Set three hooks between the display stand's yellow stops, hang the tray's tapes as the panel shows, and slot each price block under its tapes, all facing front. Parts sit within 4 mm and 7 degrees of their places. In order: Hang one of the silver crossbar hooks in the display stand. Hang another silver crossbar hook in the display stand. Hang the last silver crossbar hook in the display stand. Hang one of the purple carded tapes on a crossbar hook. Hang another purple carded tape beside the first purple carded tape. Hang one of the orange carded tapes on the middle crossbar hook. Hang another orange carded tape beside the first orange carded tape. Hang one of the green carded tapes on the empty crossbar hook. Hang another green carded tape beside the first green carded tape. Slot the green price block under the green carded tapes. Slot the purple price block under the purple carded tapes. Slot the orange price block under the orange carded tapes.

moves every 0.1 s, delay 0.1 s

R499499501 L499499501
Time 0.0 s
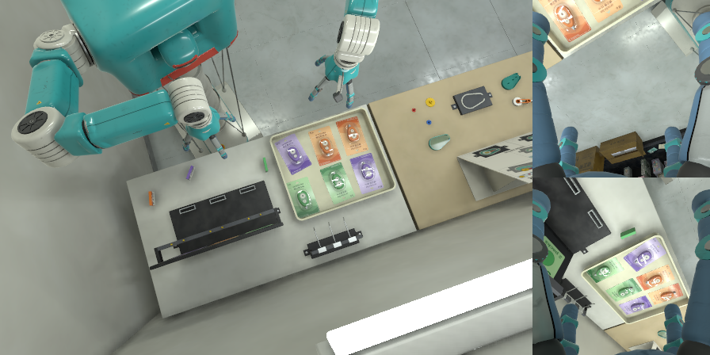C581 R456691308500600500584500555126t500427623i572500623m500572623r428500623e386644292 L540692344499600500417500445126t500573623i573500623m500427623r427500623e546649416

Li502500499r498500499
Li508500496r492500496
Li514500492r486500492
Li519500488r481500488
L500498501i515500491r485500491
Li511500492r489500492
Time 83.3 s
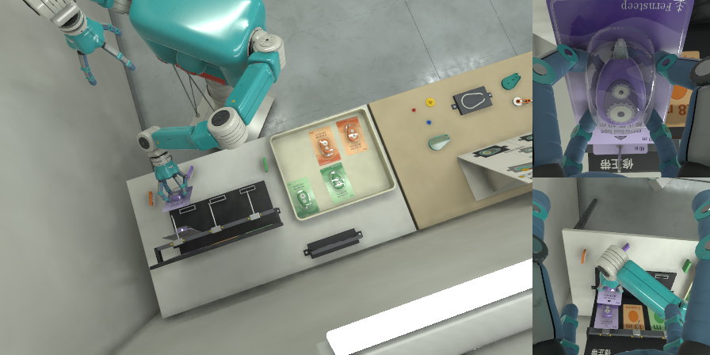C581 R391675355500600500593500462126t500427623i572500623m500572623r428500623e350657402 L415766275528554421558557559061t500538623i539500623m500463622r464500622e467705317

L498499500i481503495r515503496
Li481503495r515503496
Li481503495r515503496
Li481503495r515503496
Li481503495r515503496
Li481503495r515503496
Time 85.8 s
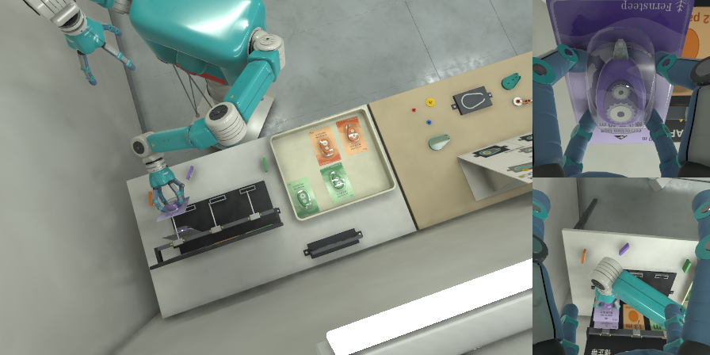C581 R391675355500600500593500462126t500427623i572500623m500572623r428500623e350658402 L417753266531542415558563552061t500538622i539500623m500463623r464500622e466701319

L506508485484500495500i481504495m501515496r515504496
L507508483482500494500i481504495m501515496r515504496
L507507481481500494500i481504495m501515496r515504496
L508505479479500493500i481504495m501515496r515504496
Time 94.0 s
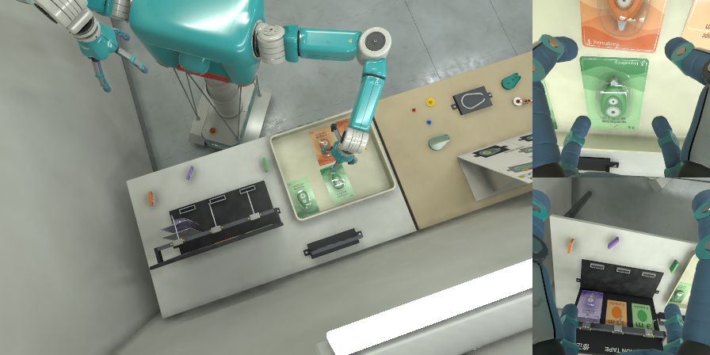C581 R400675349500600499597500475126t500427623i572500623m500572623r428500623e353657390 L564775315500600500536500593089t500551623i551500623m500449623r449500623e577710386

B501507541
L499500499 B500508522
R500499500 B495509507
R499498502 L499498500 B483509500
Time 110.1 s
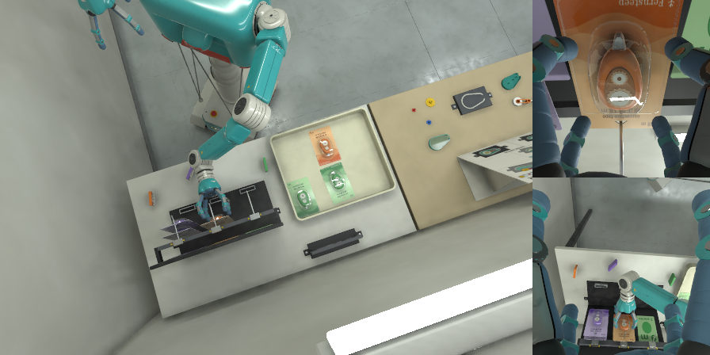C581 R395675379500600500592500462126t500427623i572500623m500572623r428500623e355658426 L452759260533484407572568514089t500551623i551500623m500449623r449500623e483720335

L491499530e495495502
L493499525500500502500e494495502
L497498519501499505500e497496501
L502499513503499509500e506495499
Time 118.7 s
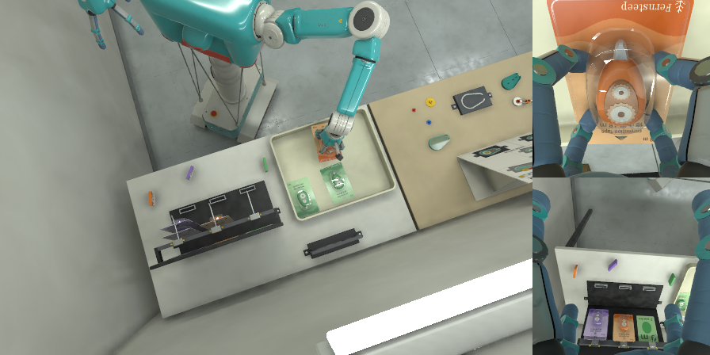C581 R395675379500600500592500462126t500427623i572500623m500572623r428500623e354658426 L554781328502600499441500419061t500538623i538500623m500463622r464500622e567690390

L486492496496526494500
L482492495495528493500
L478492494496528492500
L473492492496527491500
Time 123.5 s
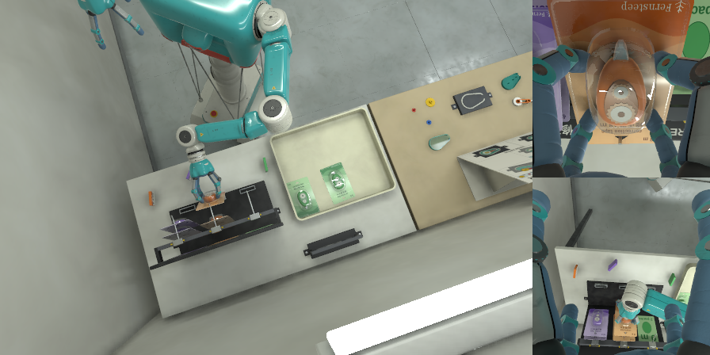C581 R395675379500600500592500462126t500427623i572500623m500572623r428500623e354658426 L447756273529532410561567543061t500538623i538500623m500463623r464500622e501720333

L507506481480500493500i481503495m501516496r516503496e491512500
L507505480479500494500i481503495m501516496r516503496
L505503484482501494500i481503495m501516496r516503496
L505502489486501495500i481503495m501516496r516503496
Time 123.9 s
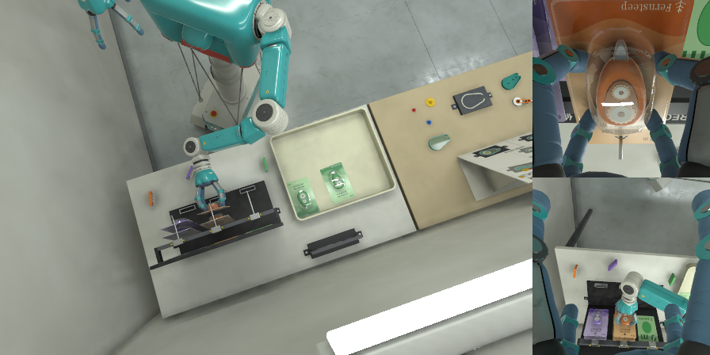C581 R395675379500600500592500462126t500427623i572500623m500572623r428500623e354657426 L450758264530501405568570523061t500538623i538500623m500463623r464500622e497726332

L503500493491500497500i481503495m501516496r516503496
L502500498i481503495m501516496r516503496
L501499500499500500500i481503495m501516496r516503496
Li481503495m501516496r516503496
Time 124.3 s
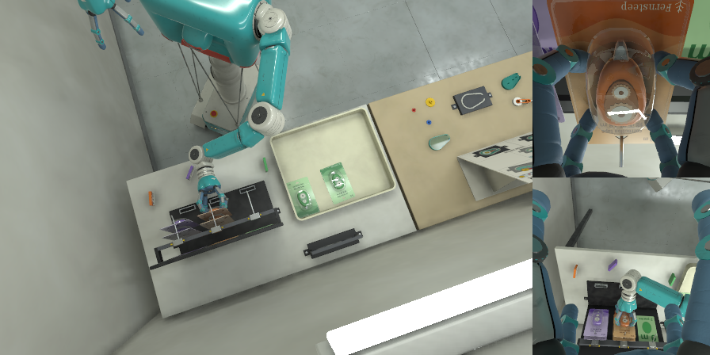C581 R395675379500600500592500462126t500427623i572500623m500572623r428500623e354657426 L451759260529486405572568512061t500538623i538500623m500463623r464500622e495730333

Li481503495m501516496r516503496
L500498501i481503495m501516496r516503496
Lt500489498i484503496m501514497r514503497
Lt500495499i493501499m500506499r506501499
Lt500501500i501500500m500499500r499500500
Lt500502500i502500500m500498500r498500500
Lt500503500i503500500m500497500r497500500
Lt500504500i503500500m500496500r496500500
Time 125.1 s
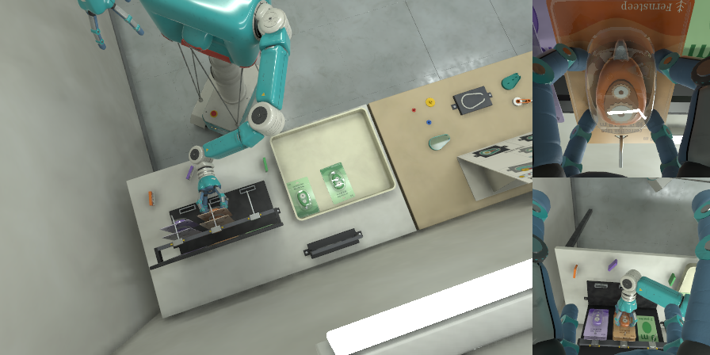C581 R395675379500600500592500462126t500427623i572500623m500572623r428500623e354657426 L451759260529486405572569512066t500541623i541500623m500461623r461500623e495730333

Lt500510500i510500500m500489500r489500500
Lt500510500i510500500m500488500r488500500
Lm500491500
Li504500500r495500500
hold
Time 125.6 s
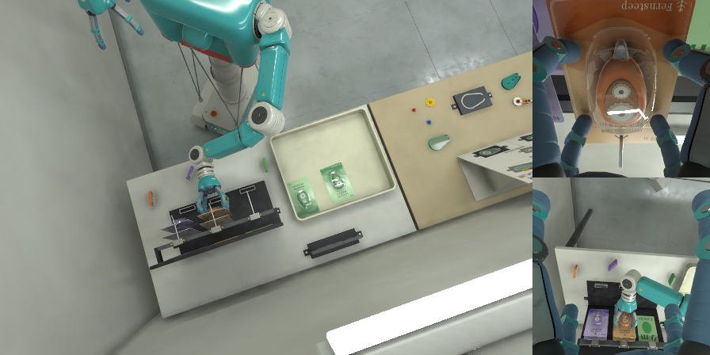C581 R395675379500600500592500462126t500427623i572500623m500572623r428500623e354657426 L451759260529486405572569512087t500550623i550500623m500450623r450500623e495730333

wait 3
L500499503
L499499505
L497498509
L495498515
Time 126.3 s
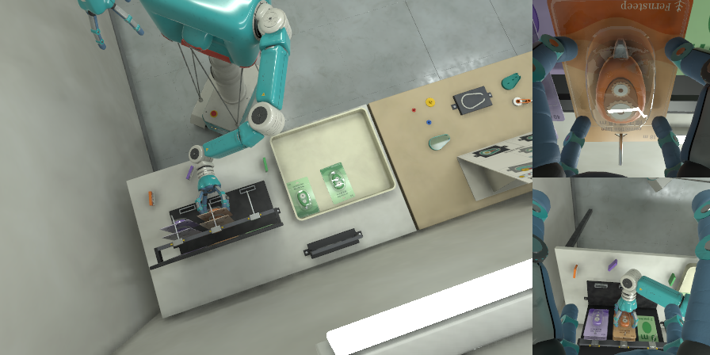C581 R395675379500600500592500462126t500427623i572500623m500572623r428500623e354657426 L451759261529486405572569512089t500551623i551500623m500449623r449500623e495730333

L493498523
L492498528
L496498527502500500500e501493500
L501499523505501501500
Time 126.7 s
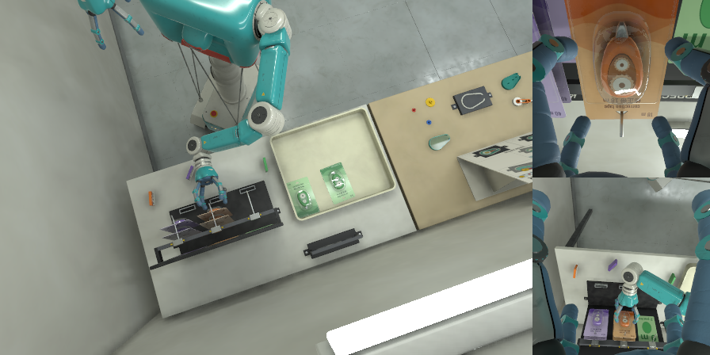C581 R395675379500600500592500462126t500427623i572500623m500572623r428500623e354657426 L448759270529486405572569512089t500551623i551500623m500449623r449500623e495730333

L511499520510502501500
L522500519515503502500
L535500518520503503500
L546501519523503503500e558477507
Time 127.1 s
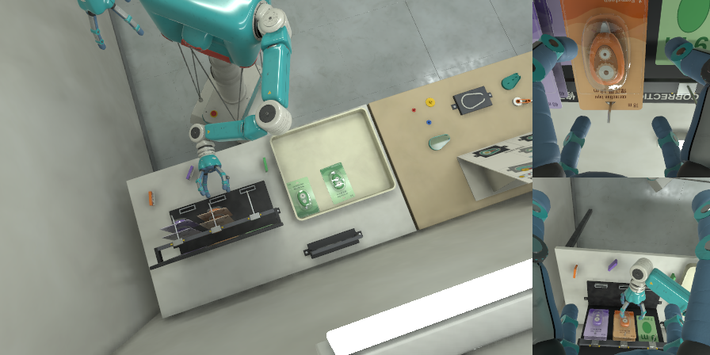C581 R395675379500600500592500462126t500427623i572500623m500572623r428500623e354657426 L453760279526501404571567520089t500551623i551500623m500449623r449500623e503725332

L554501519524503502500e564476515
L557501517524503502500e569476524
L559502514523502503500e564479531
L560503511523500503500e560482537
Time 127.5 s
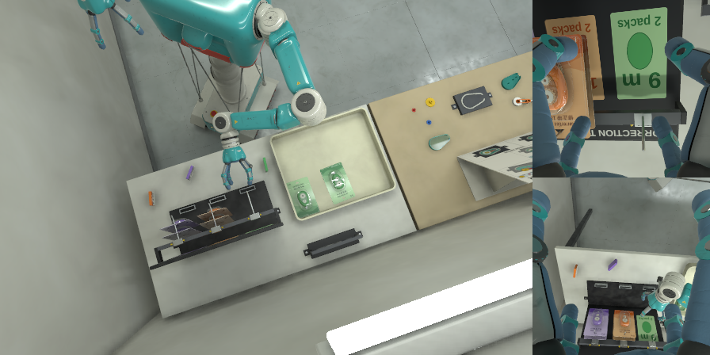C581 R395675379500600499592500462126t500427623i572500623m500572623r428500623e354657426 L475761287521537409570559540089t500551623i551500623m500449623r449500623e531714339

L560502508523498504500e553482541
L561503506522497504500
L561504503521496505500
L561505501521495506500
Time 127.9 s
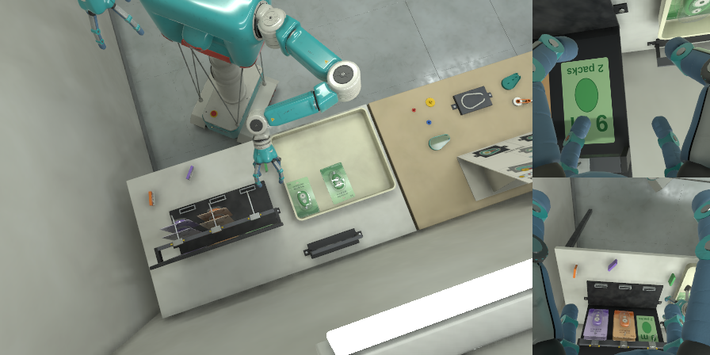C581 R395675379500600500592500462126t500427623i572500623m500572623r428500623e354658426 L502764291520567428566545560089t500551623i551500623m500449623r449500623e555707357

L561506499521494507500
L561508498521493508500
L561511497521493508500
L560513496520493509500
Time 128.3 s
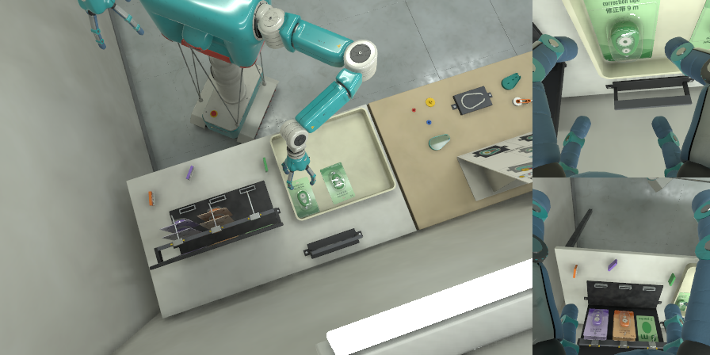C581 R395675379500600500592500462126t500427623i572500623m500572623r428500623e354658426 L528768292516588455555529578089t500551623i551500623m500449623r449500623e565705370

L558515496519494509500
L555516497518495508500
L548515498515496507500
L540513499512497505500
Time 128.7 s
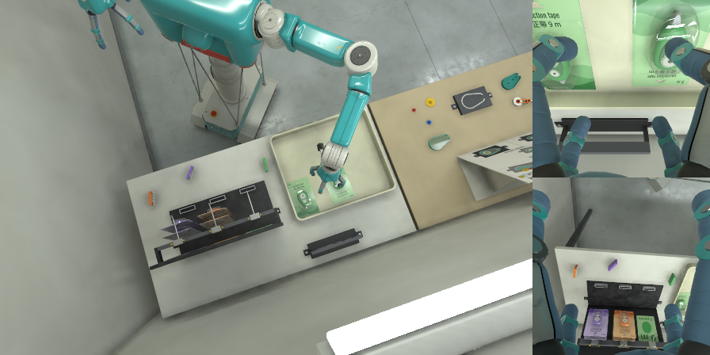C581 R395675379500600500592500462126t500427623i572500623m500572623r428500623e354658426 L554775291506599484544511589089t500551623i551500623m500449623r449500623e565708369

L531509500509499503500
L522506500507500502500e491507487
L512503501e494501493
hold
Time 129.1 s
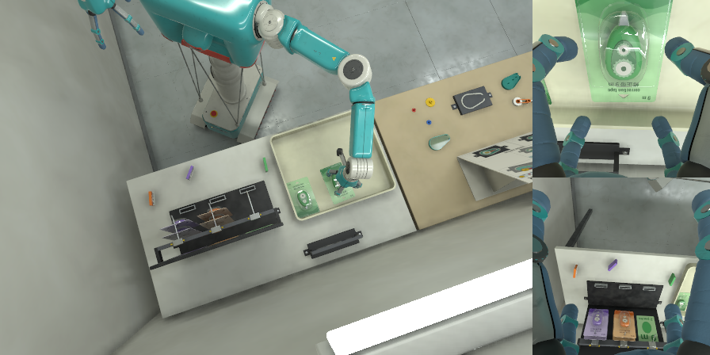C581 R395675379500600500592500462126t500427623i572500623m500572623r428500623e354658426 L567780291500600500542500591089t500551623i551500623m500449623r449500623e562712362

hold
hold
L491496500
L480493501499499499500
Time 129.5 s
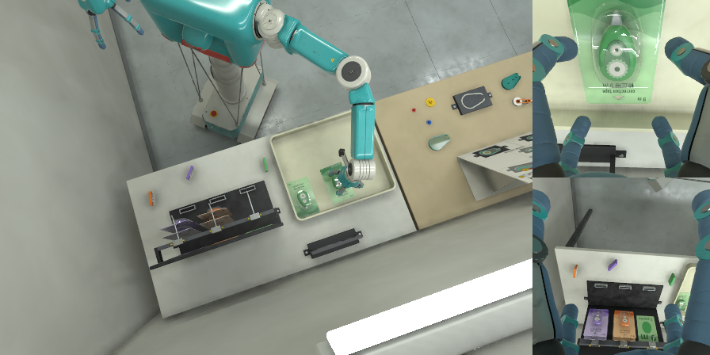C581 R395675379500600500592500462126t500427623i572500623m500572623r428500623e354658426 L568781291500600500542500591089t500551623i551500623m500449623r449500623e561711362

L468489503497498497500
L459487505496498495500
L451486505494499494500
L446486506492498492500
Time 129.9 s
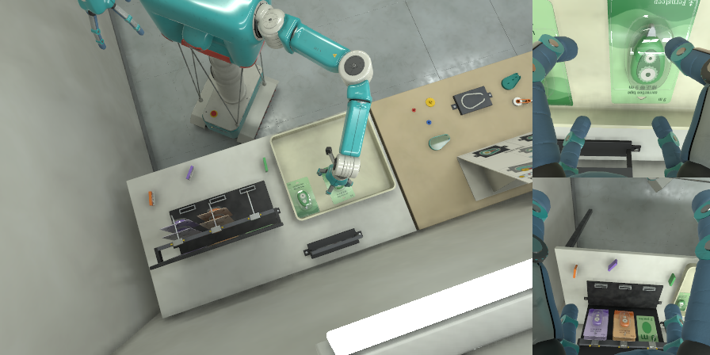C581 R395675379500600500592500462126t500427623i572500623m500572623r428500623e354658426 L555777292505600497540501592089t500551623i551500623m500449623r449500623e562708364

L443486507490498490500
L442487507489498490500
L441488506486499489500
L439488506484500488500e478494478
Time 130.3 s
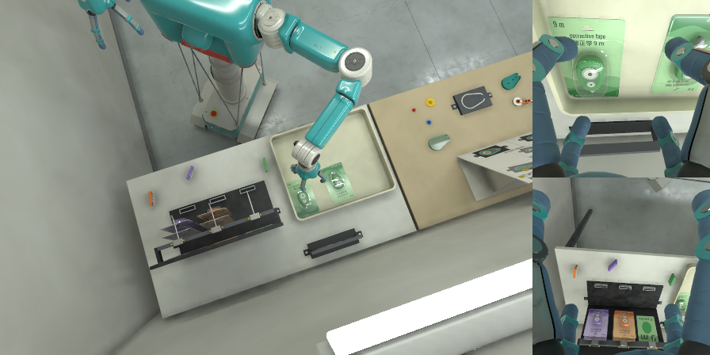C581 R395675379500600500592500462126t500427623i572500623m500572623r428500623e354658426 L531771294520596482539509592089t500551623i551500623m500449623r449500623e560706363

L438489505482502489500e470494473
L438490503480503489500
L439491500477505490500
L441491497474506491500
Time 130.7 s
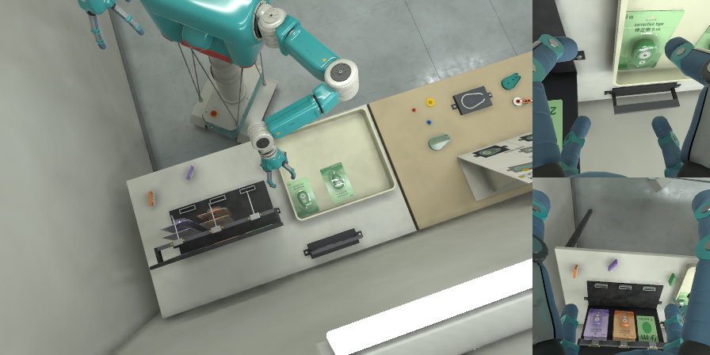C581 R395675379500600500592500462126t500427623i572500623m500572623r428500623e354658426 L504767295536582456545526585089t500551623i551500623m500449623r449500623e548704351

L444493495473506492500
L446494492473507494500e449507476
L450494489473507495500
L452494487472507495500
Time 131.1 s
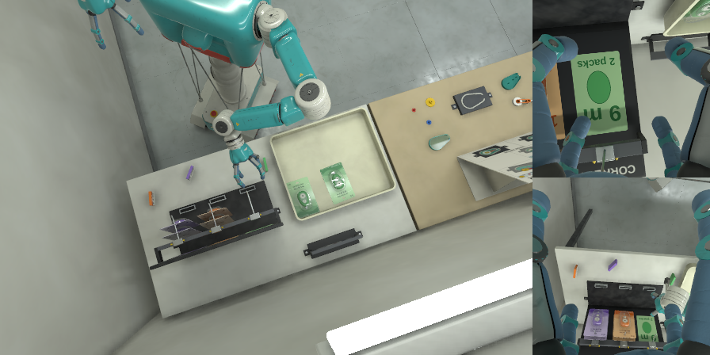C581 R395675379500600500592500462126t500427623i572500623m500572623r428500623e355658426 L479763291538553424558551564089t500551623i551500623m500449623r449500623e526707339

L454495485472506495500
L456496483473505495500
Re500499500 L461496483476504496500e452518497
L467496484479503496500e459517500
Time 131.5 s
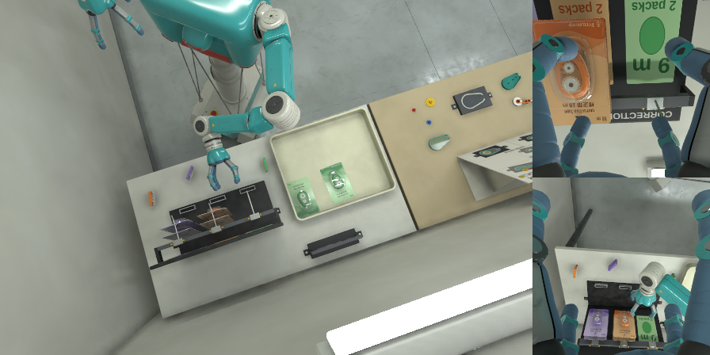C581 R395675379500600500592500462126t500427623i572500623m500572623r428500623e355658426 L458760284532514406567567533089t500551623i551500623m500449623r449500623e503715333

L475496487483502496500e468514502
L483498491489501497500
L491497496494500499500
hold
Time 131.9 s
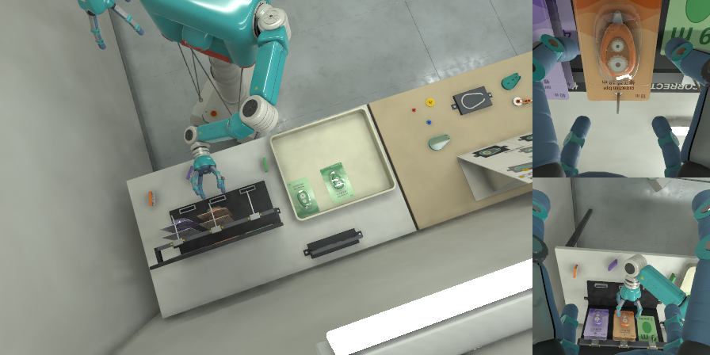C581 R395675379500600500592500462126t500427623i572500623m500572623r428500623e354657426 L446759278529488405571569513089t500551623i551500623m500449623r449500623e488721334

hold
hold
L504498490
L508498479501500500500
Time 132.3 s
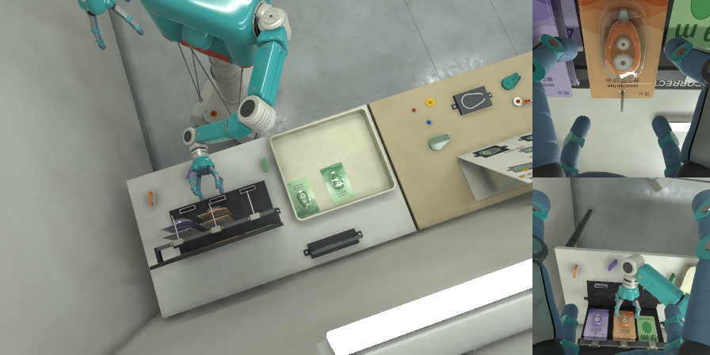C581 R395675379500600500592500462126t500427623i572500623m500572623r428500623e354657426 L445759277530486406571569512089t500551623i551500623m500449623r449500623e487722334

L510499476
L509499477501499500500
L508498478
L507498480
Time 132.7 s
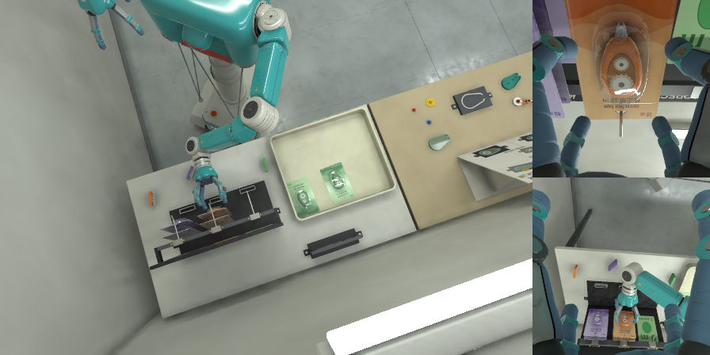C581 R395675379500600500592500462126t500427623i572500623m500572623r428500623e354657426 L449759267530487406571569514089t500551623i551500623m500449623r449500623e490723333

L506498485
L504498491
hold
L501499500
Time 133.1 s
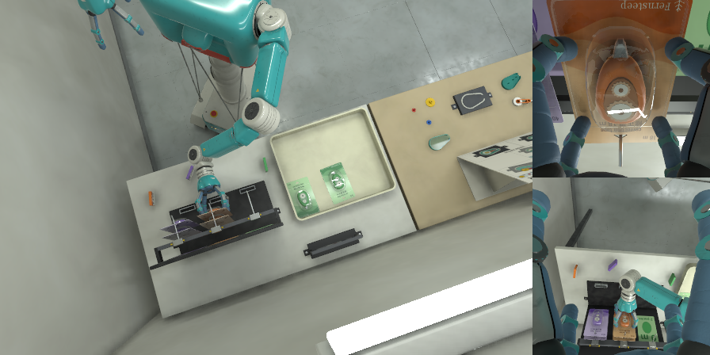C581 R395675379500600500592500462126t500427623i572500623m500572623r428500623e354657426 L451759260531487406571569514089t500551623i551500623m500449623r449500623e490724333

hold
hold
Lt500494500i496500500m500505500r505500500
Lt500486500i488500500m500512500r513500500
Li488500500m500512500
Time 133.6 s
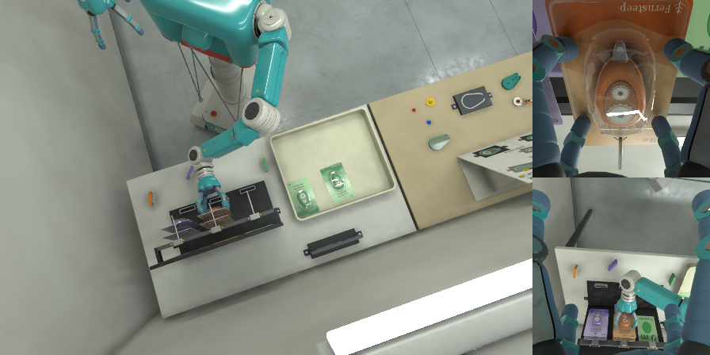C581 R395675379500600500592500462126t500427623i572500623m500572623r428500623e354657426 L451759260531487406571569514084t500549623i550500623m500451623r451500623e491724333

Lt500494500i492500500m500507500r507500500
Lt500497499i493500499m500507499r507500499
L500498501500500501500t500491498i486500497m500514497r514500497
Lt500486497i479500495m500521495r521500495
Lt500486497m500520495
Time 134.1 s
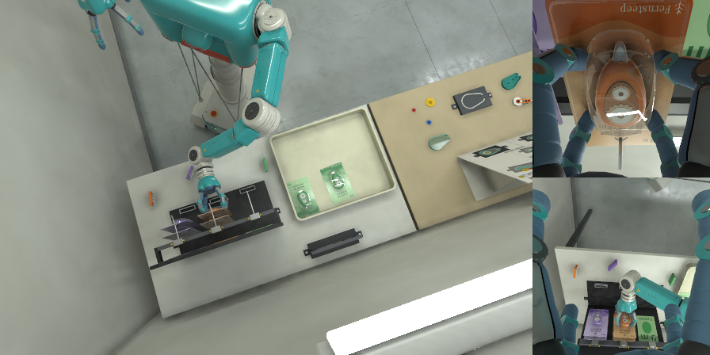C581 R395675379500600500592500462126t500427623i572500623m500572623r428500623e354657426 L451759260531487406571569514064t500538622i540500623m500461623r462500622e491724333

hold
hold
L499496506505499502500t500488497r517500496
L496493513511499504500m500518496e503484500
L494492518516500505500
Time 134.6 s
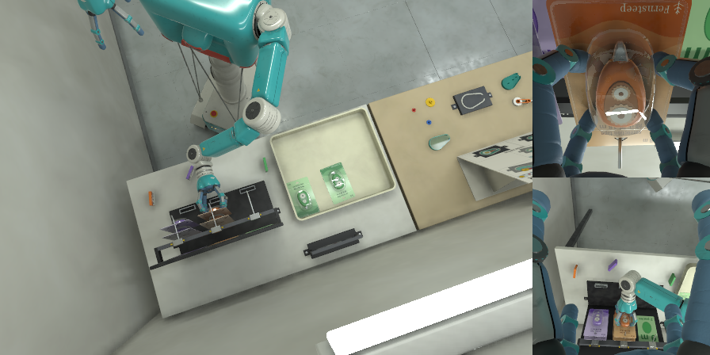C581 R395675379500600500592500462126t500427623i572500623m500572623r428500623e354657426 L451758261532494405569570519061t500537623i538500623m500463622r464500622e491723333

L493491521520500506500
L493490522521500507500t500489497i483500496m500517496r516500496
L494490522519500507500
L495489519517500506500m500516496r515500496
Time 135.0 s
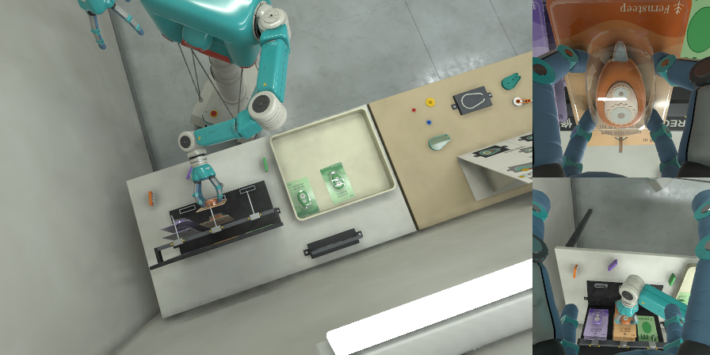C581 R395675379500600500592500462126t500427623i572500623m500572623r428500623e355658426 L448756270531524408562568539061t500537623i538500623m500463623r463500622e496714334

L495487516515500505500
L496488513512500503500m500517496r516501496
L497491511508500502500
L498493508504500502500
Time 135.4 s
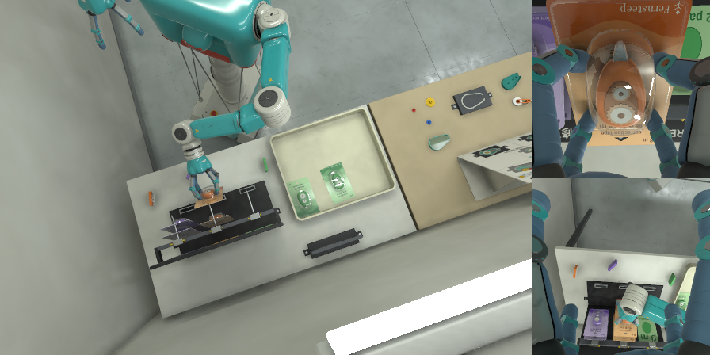C581 R395675379500600500592500462126t500427623i572500623m500572623r428500623e355658426 L446752277529545415558562553061t500537622i538500623m500463623r463500622e499708334

L498493507503500501500
L498493508503500501500
L498493508503500501500e500492502
L499495506
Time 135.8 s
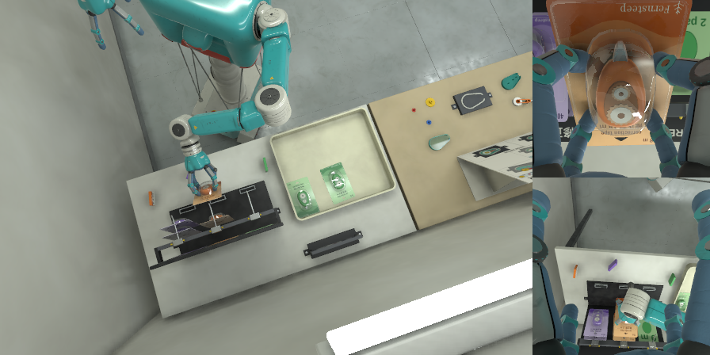C581 R395675379500600500592500462126t500427623i572500623m500572623r428500623e355658426 L445750280528550418557560556061t500537622i538500623m500463623r463500622e500707335

hold
hold
hold
L500498502
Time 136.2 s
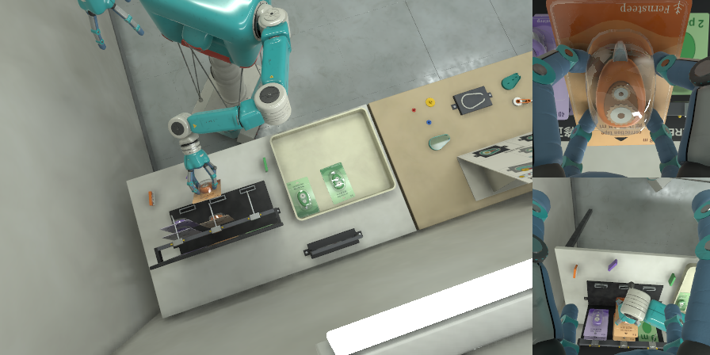C581 R395675379500600500592500462126t500427623i572500623m500572623r428500623e354657426 L445750281528551418557560557061t500537622i538500623m500463623r463500622e500705335

L499498504
L497499509500500501500
L497499514500499502500
L499499513501496505500
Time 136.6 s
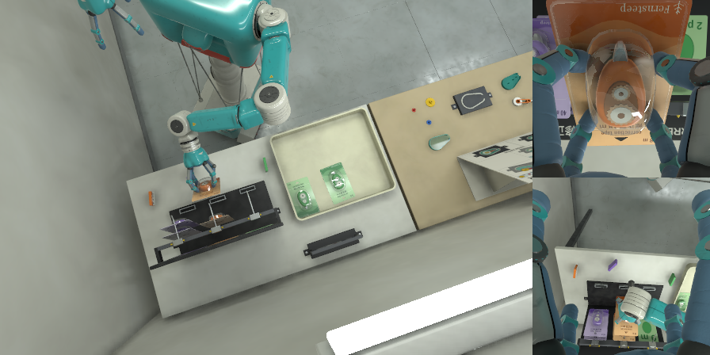C581 R395675379500600500592500462126t500427623i572500623m500572623r428500623e354657426 L444750284528551419556560557061t500537622i538500623m500463623r463500622e499705335

L502499510501493508500
L505501508501490512500
L507501508501488516500
L511502508501485519500i483501496r516501496
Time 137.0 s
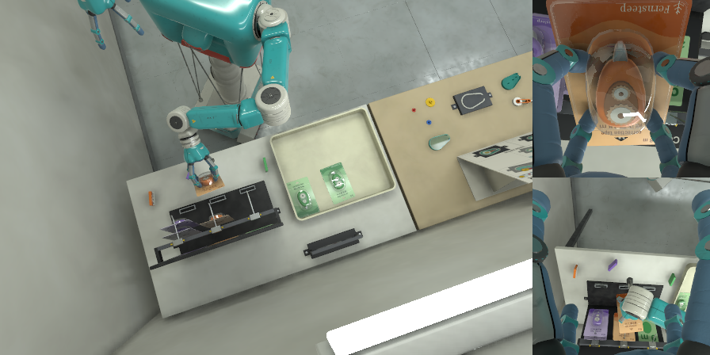C581 R395675379500600500592500462126t500427623i572500623m500572623r428500623e354657426 L445750288529556423540567563061t500537622i538500623m500463623r463500622e500706335

L514502509501482521500i483501496r516501496
L517504509501480521500i483501496r516501496
L520504509500479520500i483501497r516501496e518505500
L524506510500479519500i483501497m501517496r516501496e521504501
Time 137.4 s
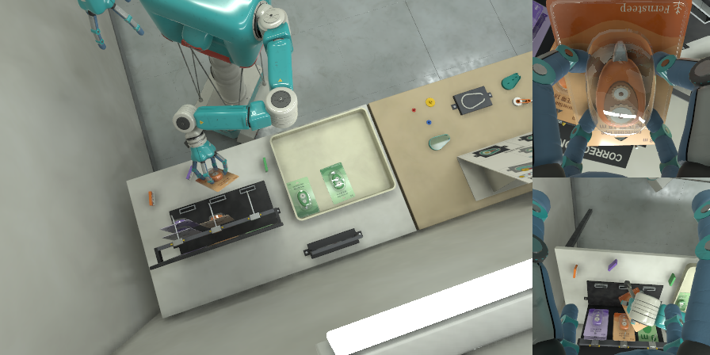C581 R395675379500600500592500462126t500427623i572500623m500572623r428500623e354657426 L451753292531566432499572569061t500537622i538500623m500463623r463500622e506709334

L527506511500478518500i483502496m501517496r516502496e525496504
L531507512500477518500i483502496m501517496r516502496e527497505
L533507512500477517500i483502496m501517496r516502496e532502506
L536509512500477517500i483502496m501517496r516502496
